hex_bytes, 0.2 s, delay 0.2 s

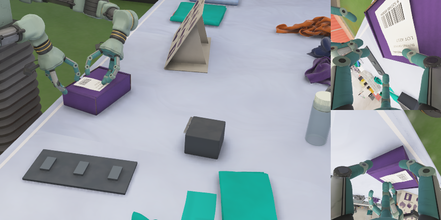R -334 743 1416, 37 92 13, -2 -13 99, 65, tips 0 -41 146, 35 20 147, -35 20 146. L -218 740 1468, -36 71 -61, 16 69 71, 79, tips 0 48 146, 41 -24 147, -41 -24 146. Base. Camera 1656, 1 51 86, 100 -3 0

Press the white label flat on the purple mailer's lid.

7AA80F8DA74291CA718B38008008008008008008008008008008008008008008006368007F2809800800800800800800800800800
